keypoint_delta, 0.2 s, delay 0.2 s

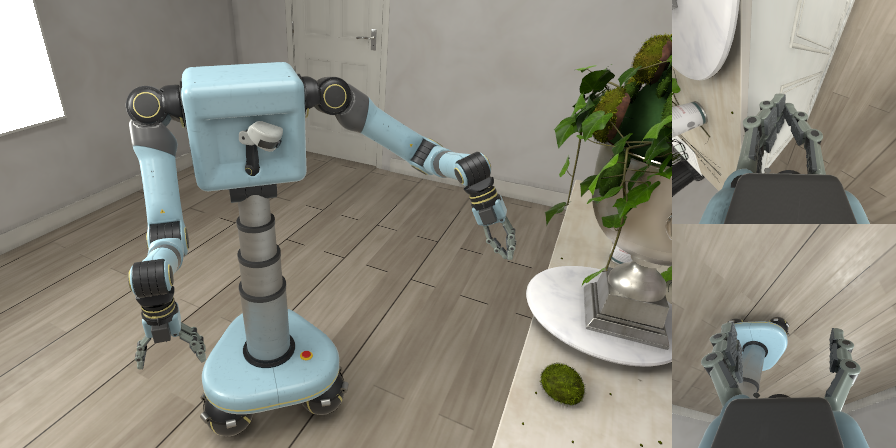R -361 766 724, -1 100 3, -97 0 -26, 104. L 419 636 942, 43 86 -29, -82 50 28, 0. Camera 1549, 0 50 86, 100 0 0

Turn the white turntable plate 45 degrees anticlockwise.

R500500500 L532472464525472462516465457
